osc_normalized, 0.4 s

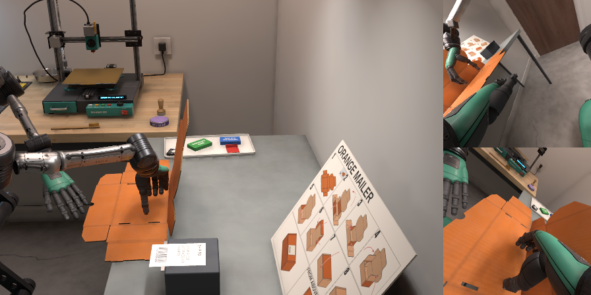R 544 -55 892, 2 0 -100, 7 100 0, 75, tips 15 2 125, 21 92 126, 4 92 125, -12 93 122, -27 91 109. L 271 53 788, 12 -15 -98, -58 79 -19, 27, tips 56 -104 74, 26 -139 102, 5 -153 102, -18 -144 97, -40 -123 85. Base. Camera 691 -1222 1571, 4 91 -41, 100 -4 -1

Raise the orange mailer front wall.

[0.008, 0.004, -0.112, -0.002, 0.022, 0.004, -0.57, 0.000, 0.000, 0.000, 0.000, 0.000, 0.000, 0.000, 0.000, 0.000, 0.000, 0.000, 0.000, 0.000, 0.000, 0.000, 0.000, 0.000, 0.000, 0.000, 0.000, 0.000, 0.42, 0.000, 0.000, 0.000, -0.001, -0.020, -0.020, 0.000, 0.000, 0.000, 0.000, 0.000, 0.000, 0.000, 0.000, 0.000, 0.000, 0.000, 0.000]
